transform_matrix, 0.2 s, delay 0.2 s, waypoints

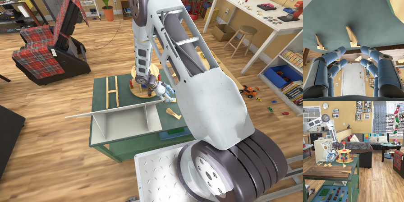R 671 -57 57, -19 -67 -72, 96 -27 0, 36, tips 19 -26 147, 18 26 147, -18 25 147, -18 -25 147. Base. Camera 230 174 703, 55 -13 -82, -22 -98 0
matrix: 0.193 0.962 -0.191 0.671 0.691 -0.272 -0.669 -0.057 -0.696 -0.003 -0.718 0.057; gripper: 0.036; thumb: 0.019 -0.026 0.147; index: 0.018 0.026 0.147; middle: -0.018 0.025 0.147; ring: -0.018 -0.025 0.147
base: 0.000 0.000 0.000

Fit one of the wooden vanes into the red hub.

matrix: 0.193 0.962 -0.191 0.668 0.691 -0.272 -0.670 -0.073 -0.696 -0.003 -0.718 0.026; gripper: 0.026; thumb: 0.019 -0.021 0.147; index: 0.018 0.021 0.147; middle: -0.018 0.020 0.147; ring: -0.018 -0.020 0.147
